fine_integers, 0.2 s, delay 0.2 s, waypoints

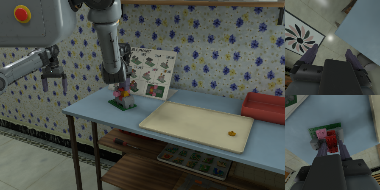R 537 -228 116, 0 0 -100, -73 -69 0, 41. L 446 126 131, 0 0 -100, 0 -100 0, 94. Base. Camera -807 -444 626, 92 8 -38, 8 -100 -1
53689,-22770,11625,28844,-12431,-5,4066,44593,12563,13093,-31413,2,0,9400,0,0,0

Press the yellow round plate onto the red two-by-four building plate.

51962,-26038,14786,28840,-12417,12,4366,44553,12566,13055,-31414,2,2,9400,-18,-42,-2
